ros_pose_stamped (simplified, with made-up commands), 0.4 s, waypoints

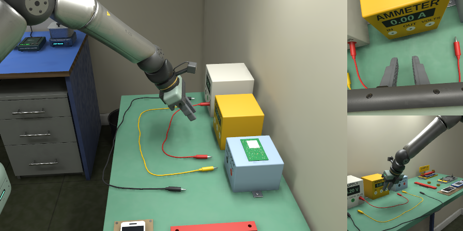R 622 390 85, 53 5 -85, -10 -99 -12, 24. Base. Camera 517 -471 624, 5 84 -53, 100 -7 -1
pose: {position: {x: 0.6219, y: 0.3899, z: 0.0845}, orientation: {x: -0.959, y: 0.065, z: -0.271, w: 0.042}}
gripper: {position: 0.0241}
base: {forward: 0.0000, left: 0.0000, turn_left: 0.000}

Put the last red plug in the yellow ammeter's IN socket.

pose: {position: {x: 0.6094, y: 0.2763, z: 0.0696}, orientation: {x: -0.961, y: 0.095, z: -0.258, w: -0.025}}
